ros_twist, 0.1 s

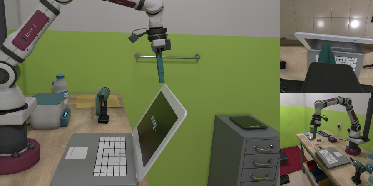R 495 47 265, 16 -2 -99, -8 -100 0, 0. Camera 285 -806 438, 15 96 -25, 99 -15 3

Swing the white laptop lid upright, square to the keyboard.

twist: {linear: {x: 0.156, y: -0.030, z: -0.011}, angular: {x: -0.03, y: -0.06, z: 0.00}}
gripper: {position: 0.001}
